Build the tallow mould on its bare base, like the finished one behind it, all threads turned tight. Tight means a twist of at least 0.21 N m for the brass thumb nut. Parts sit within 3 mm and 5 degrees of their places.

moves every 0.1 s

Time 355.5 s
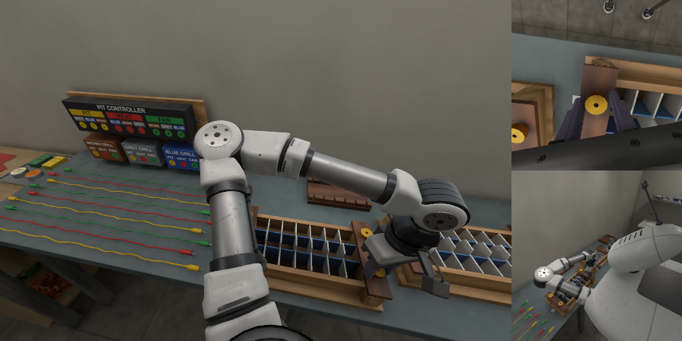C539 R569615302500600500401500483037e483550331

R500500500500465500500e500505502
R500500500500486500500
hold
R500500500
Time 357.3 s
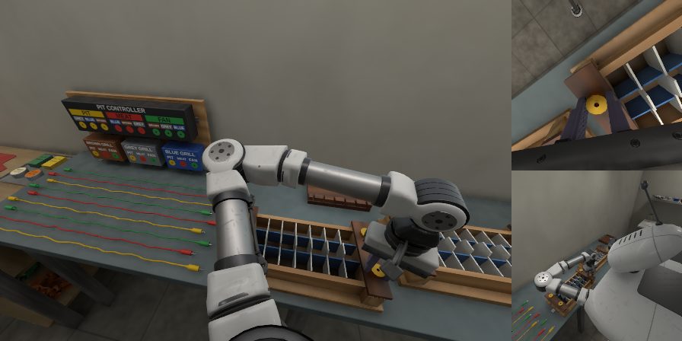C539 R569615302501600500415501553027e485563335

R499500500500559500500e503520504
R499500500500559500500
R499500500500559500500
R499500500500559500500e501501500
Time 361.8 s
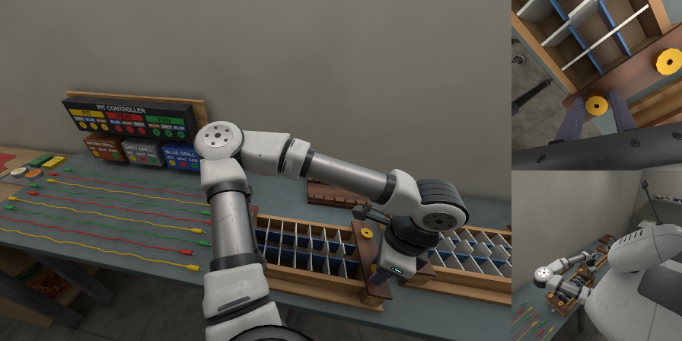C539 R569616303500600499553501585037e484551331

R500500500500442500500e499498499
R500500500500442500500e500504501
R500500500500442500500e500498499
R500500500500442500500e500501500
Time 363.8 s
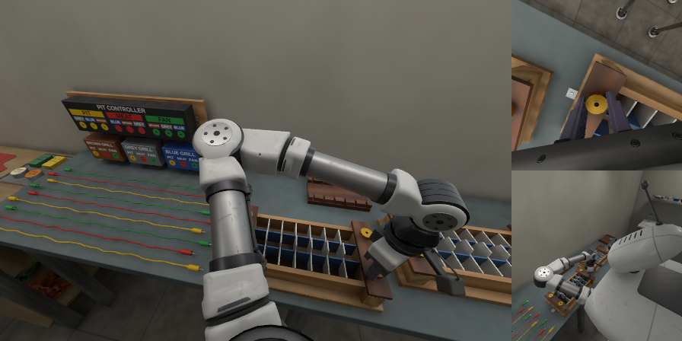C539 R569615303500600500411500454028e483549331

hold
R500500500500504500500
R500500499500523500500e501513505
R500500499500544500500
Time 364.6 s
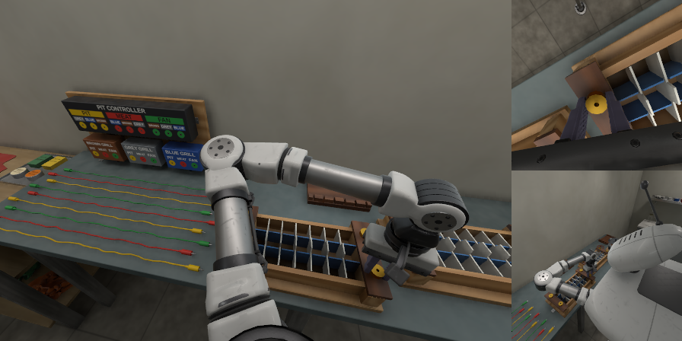C539 R569616303501600500415500553027e484559334

R499500499500559500500
R499500499500559500500
R499500499500559500500
R499500499500559500500e503521504
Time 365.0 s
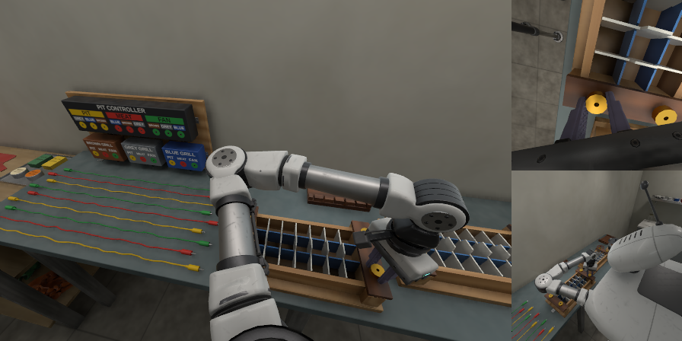C539 R569616303501600500483500599027e485567336

R499500500500559500500e504515502
R499500500500559500500e499500500
R499500500500558500500
R499500500500558500500
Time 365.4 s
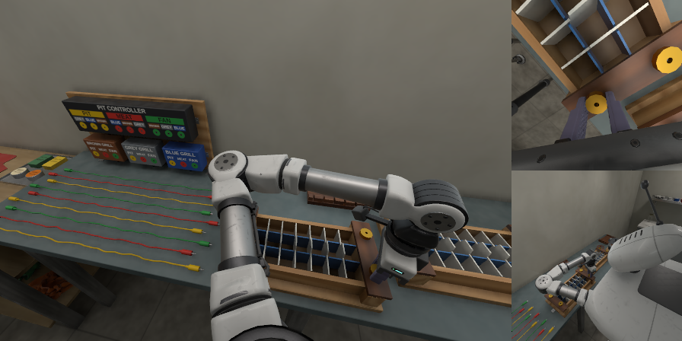C539 R569616303500600500562500579027e486570336

R499500500500559500500e500497499
R499500500500559500500
R499500501500558500500e500503500
R499500501500558500500e499495499
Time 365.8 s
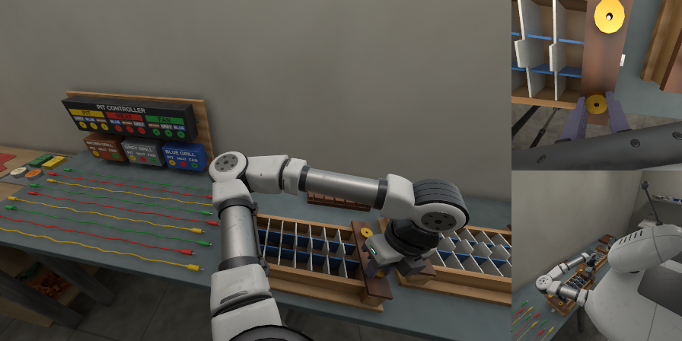C539 R569615302500600500600500507027e486571336

R499500501500558500500
R499500501500559500500e502504500
R499500501500559500500e499501500
R500500501500558500500e499494499
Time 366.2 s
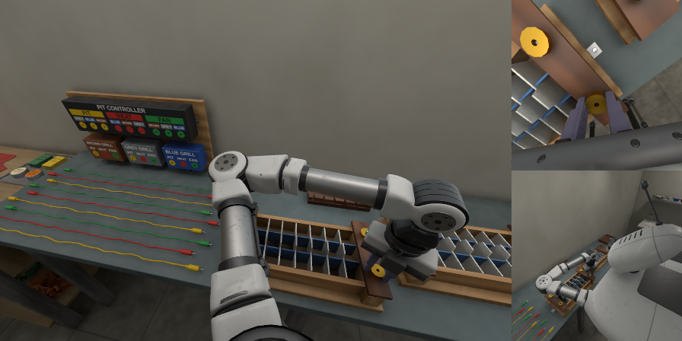C539 R569616302500600500578500438027e486571336

R500500501500558500500
R500500501500558500500
R500500500500558500500
R500500500500555500500
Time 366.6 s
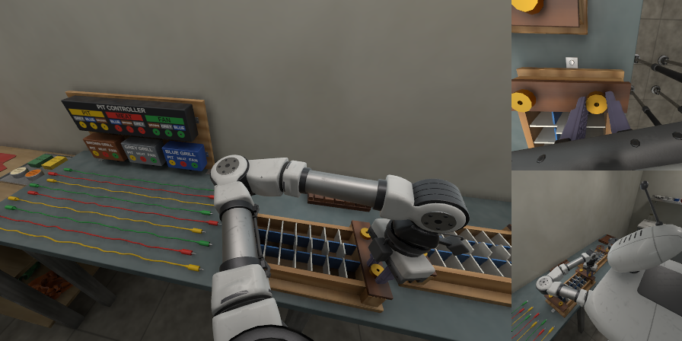C539 R569616303500600500497500400027e487573337

R500500500500536500500
hold
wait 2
R500500500500500500510
hold
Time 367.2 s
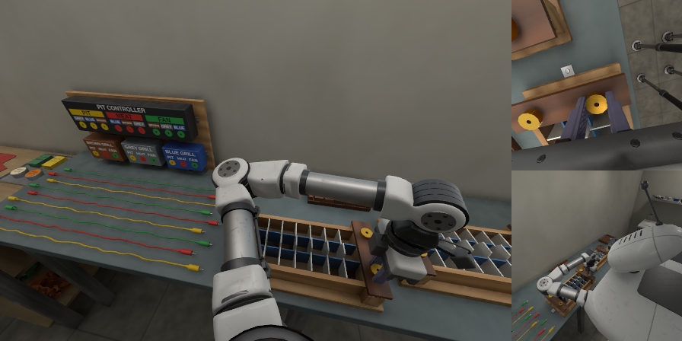C539 R569616303500600500475500403027e488576337

hold
hold
hold
hold
R500500500500488500500
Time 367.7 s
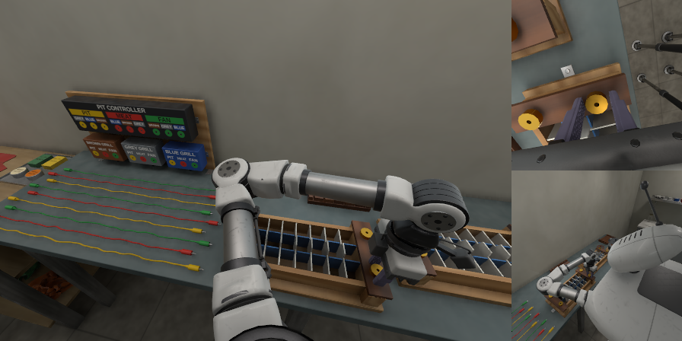C539 R569616303500600500475500403037e488576337

R500500500500465500500
R500500500500448500500
R500500500500442500500
R500500500500442500500
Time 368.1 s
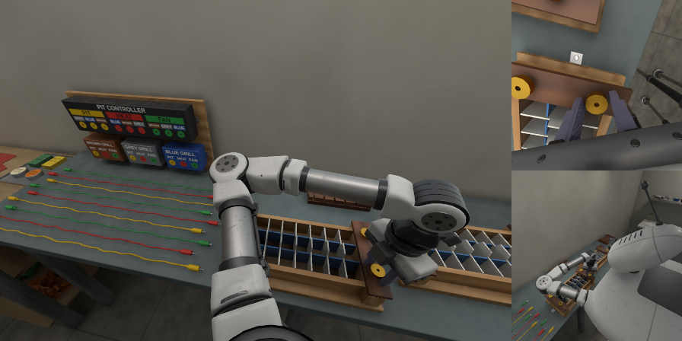C539 R569616303500600500537500407037e487571336

R500500500500442500500
R500500500500442500500
R500500500500442500500
R500500500500441500500
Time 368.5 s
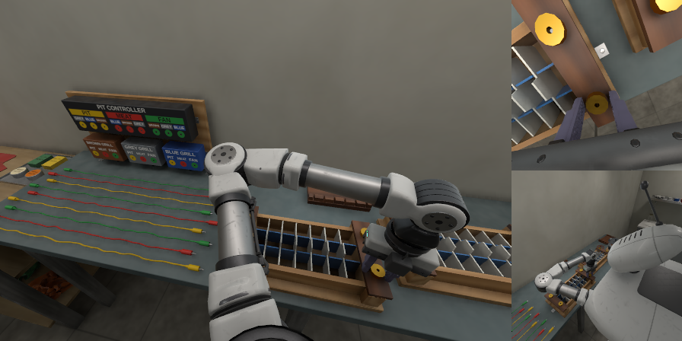C539 R569616303500600500594500465037e485563335

R500500500500441500500
R500500500500442500500
R500500500500442500500
R500500500500442500500
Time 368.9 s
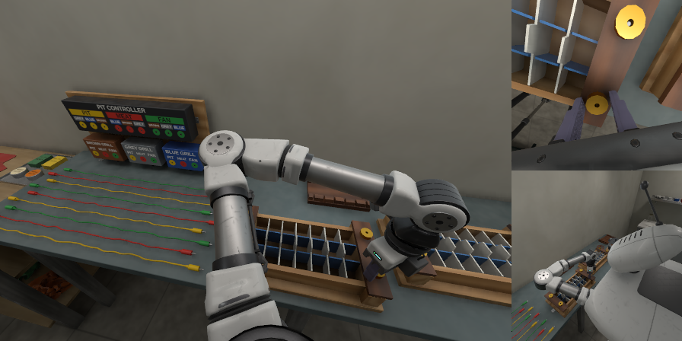C539 R569616302500600500589500546037e484555333

R500500500500442500500
R500499500500442500500e499494498
R500500500500441500500e499500500
R500500500500441500500e500500500
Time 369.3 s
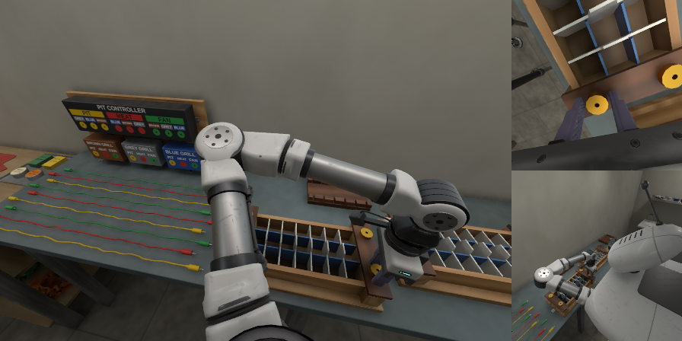C539 R569616302500600499525501597037e484551331

R500500500501442500500e499501501
R500500500501442500500
R500500500500442500500e500503501
R500500500500442500500
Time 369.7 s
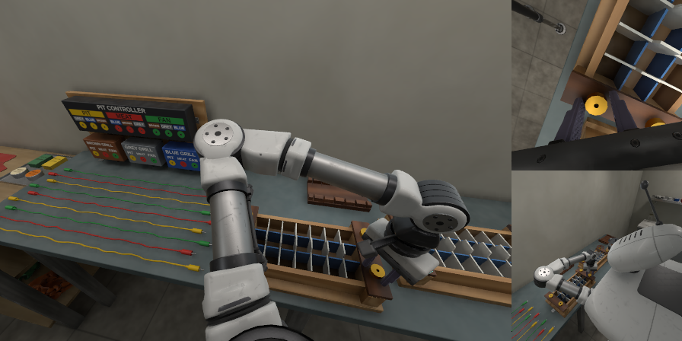C539 R569616303500600500445500583037e484550331

R500500500500442500500e500503501
R500500500500441500500e500501500
R500500500500441500500e500502501
R500500500500442500500e500500500
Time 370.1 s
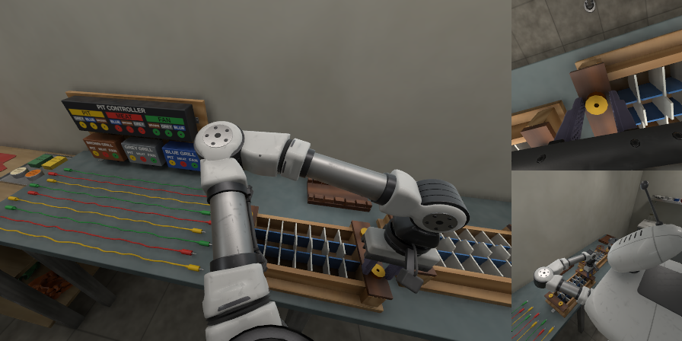C539 R569616302500600500403500525037e484551331

R500500500500442500500e500494498
R500500500500454500500
R500500500500476500500
R500500500
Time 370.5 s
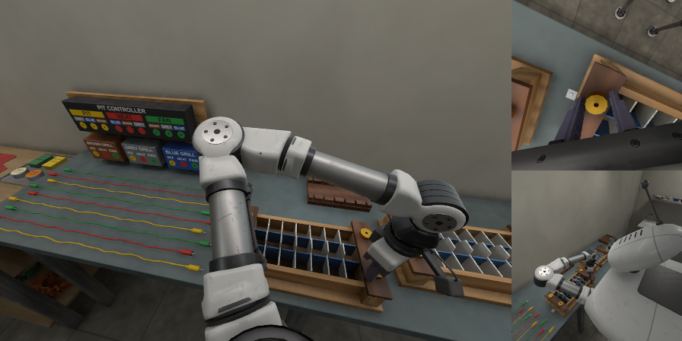C539 R569616302500600500411500455037e483548330

hold
hold
R500500500500500500463
hold
hold
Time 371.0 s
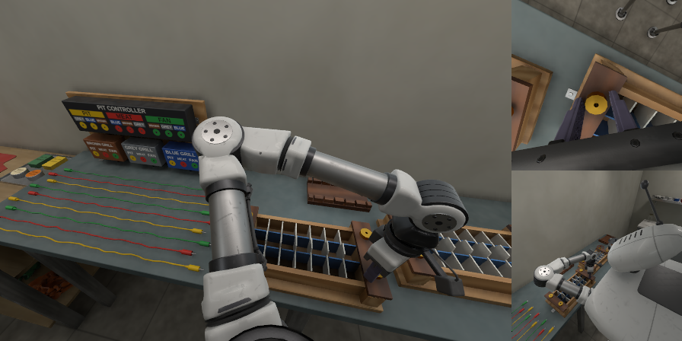C539 R569616302500600500412500453037e483548330

hold
hold
hold
R500500500500512500500
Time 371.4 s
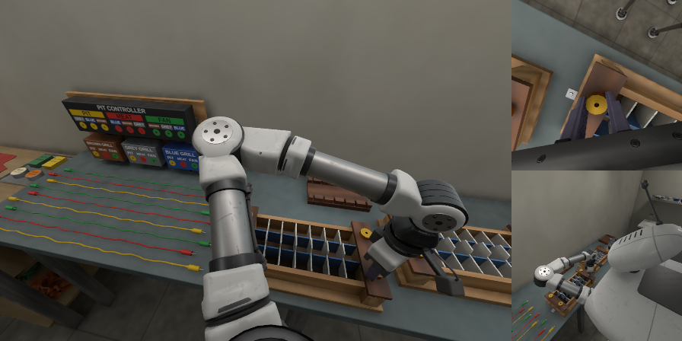C539 R569616303500600500411500455027e483548330

R500500500500534500500
R500500500500550500500
R499500500500555500500e501523507
R499500499500555500500
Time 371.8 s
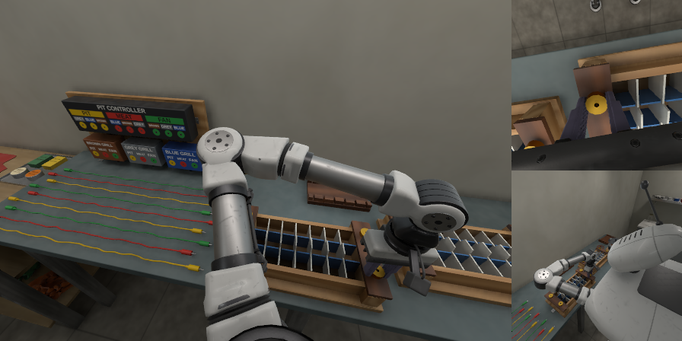C539 R569616303500600500401500512027e484554332

R499500499500556500500
R499500499500556500500
R499500499500556500500
R499500500500556500500e502521505
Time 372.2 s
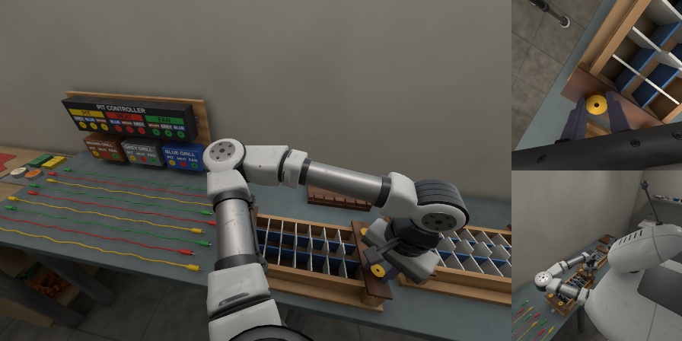C539 R569616303500600500448500585027e485562334

R499500500500556500500
R499500500500556500500
R499500500500556500500
R499500500500556500500
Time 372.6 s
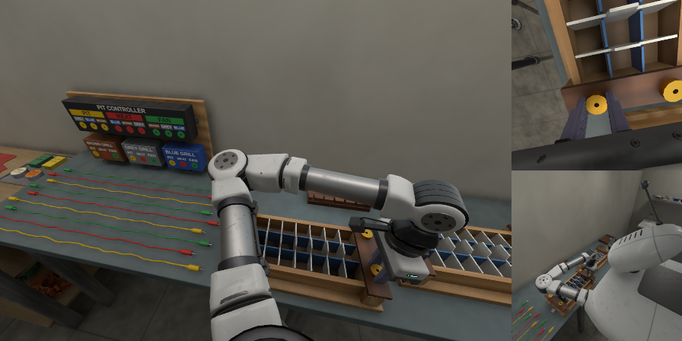C539 R569616303500600500525500597027e486569336

R499500500500556500500e499500500
R499500500500556500500
R499500500500555500500
R499500500500555500500e499496499
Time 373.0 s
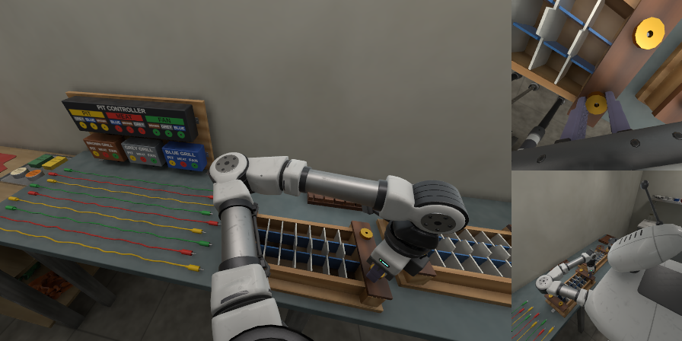C539 R569616302500600500587500550027e487572336

R499500500500556500500e496492499
R499500500500556500500
R499500500500556500500e501503500
R499500501500549500500e497495499
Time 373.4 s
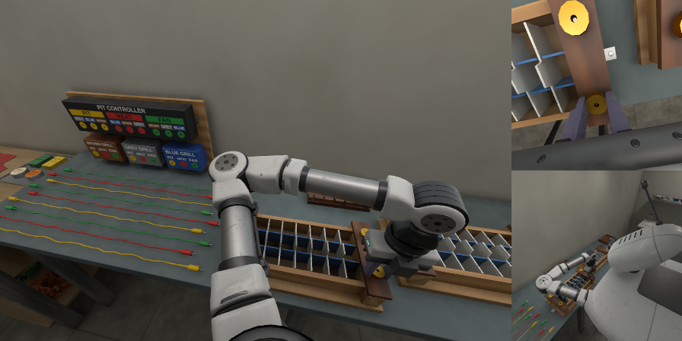C539 R569616302500600500598500482027e486571336

R499500501500536500500
R499500501500527500500
R500500500500523500500
R500500500500518500500
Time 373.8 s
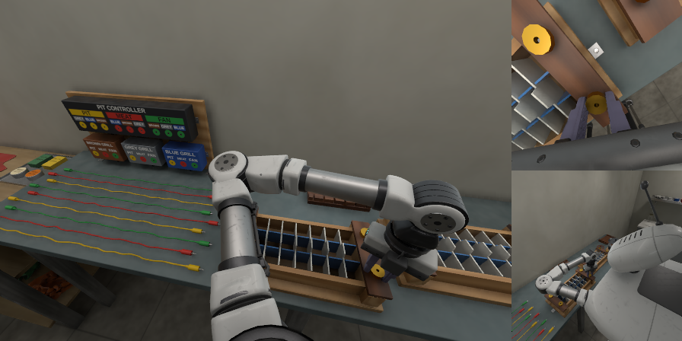C539 R569616302500600500579500438027e486571336

hold
hold
R499500501500500500500
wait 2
R500500500500508500500
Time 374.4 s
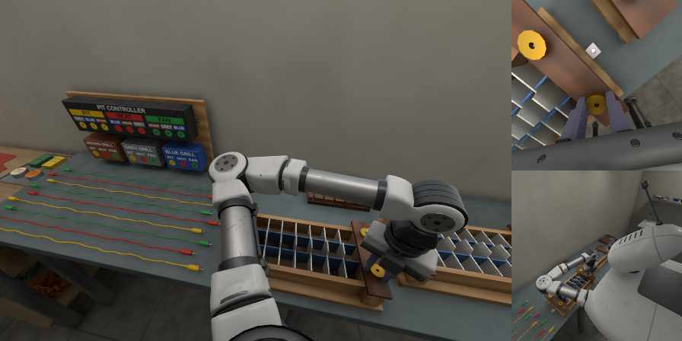C539 R569616303500600500575500434027e486571336

R500500500500515500500
R500500500500519500500
R500500500500518500500e499494499
R500500500500512500500
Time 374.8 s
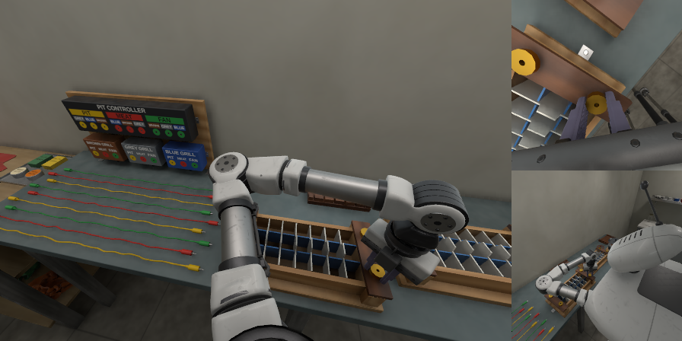C539 R569616303500600500557500418027e487571336

hold
hold
R500500500500506500500
R500500500500510500500
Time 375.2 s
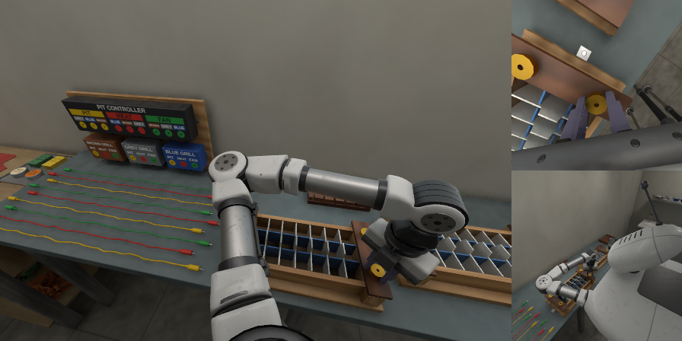C539 R569616303500600500551500414027e486571336

hold
hold
hold
R500500500500502500517
hold
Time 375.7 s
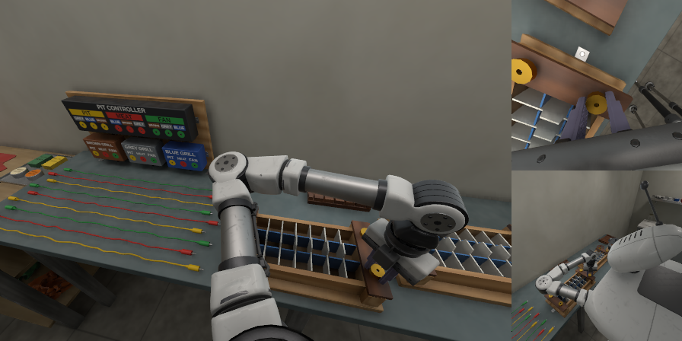C539 R569616303500600500548500412027e486571336

hold
hold
hold
hold
hold
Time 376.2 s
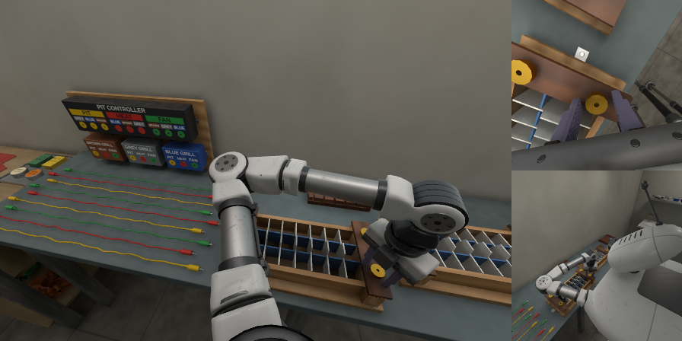C539 R569616303500600500547500412044e486571336

hold
R500489500
R500477500e498477497
R500467500e496461493
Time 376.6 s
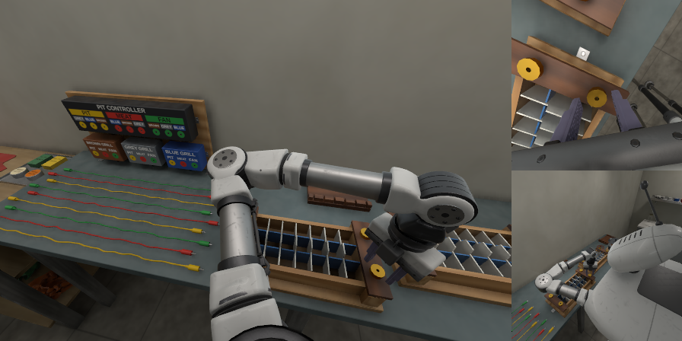C539 R569610303500600500547500412044e486568336

R499462500
R499458500
R500459500
R500466500
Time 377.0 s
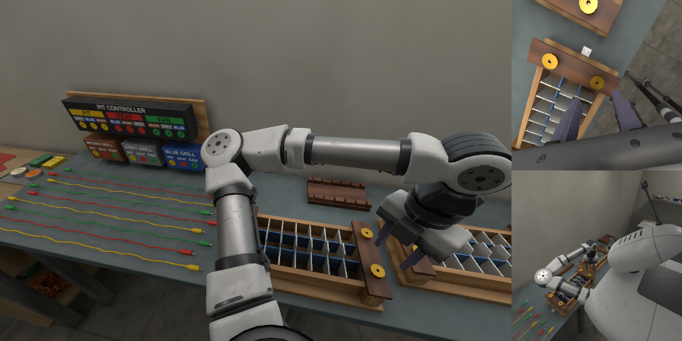C539 R568593303501600500547500412044e486555333

R500476499
R500488500
hold
hold
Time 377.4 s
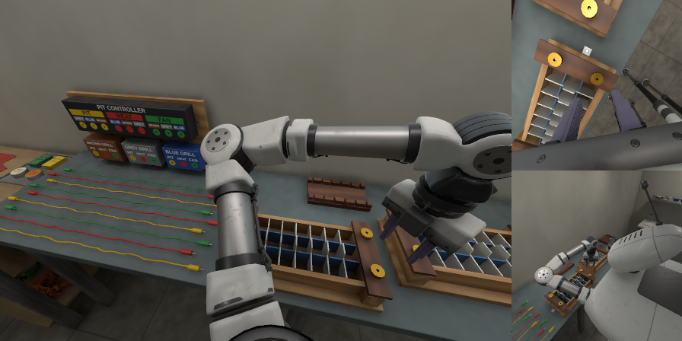C539 R568588303500600500547500412044e487553332

hold
hold
hold
hold
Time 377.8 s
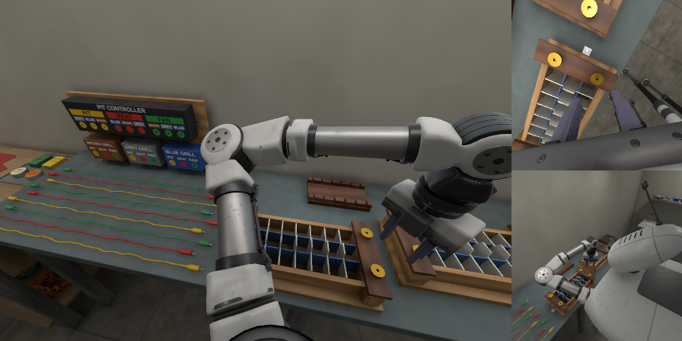C539 R568588303500600500547500412044e487553332

hold
hold
hold
hold
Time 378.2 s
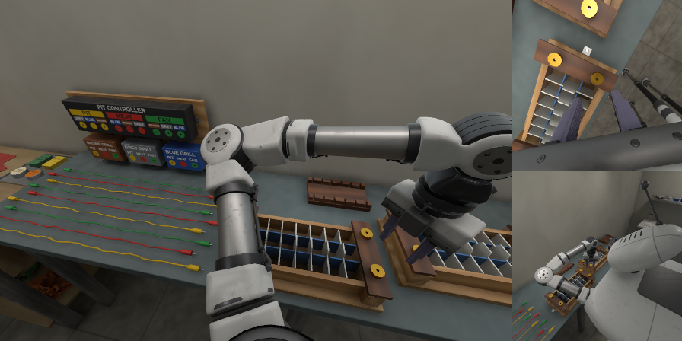C539 R568588303500600500547500412044e487553332

done
